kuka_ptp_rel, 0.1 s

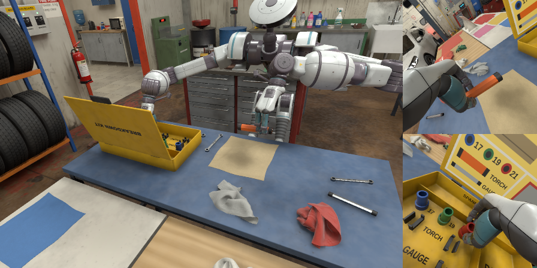R joints 80 64 -42 101 60 -68 26, 784 -427 65, 0 1 -100, 100 7 0, 35, tips 22 30 153, 30 85 155, 6 84 154. L joints 121 48 -80 118 60 -83 67, 724 120 186, 1 0 -100, -100 5 -1, 20, tips 22 -35 153, 30 -76 154, 6 -75 154. Torso joints 385. Base. Camera 1564 294 668, -76 -41 -51, -44 89 -7

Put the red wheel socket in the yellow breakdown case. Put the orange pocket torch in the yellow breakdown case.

R: PTP_REL {A1 0.00, A2 -0.02, A3 0.00, A4 -0.05, A5 0.01, A6 0.01, A7 -0.03}
R: GRIP(35.3)
R: SET_thumb({thumb_x -0.2, thumb_y 1.6, thumb_z -0.3})
L: GRIP(5.4)
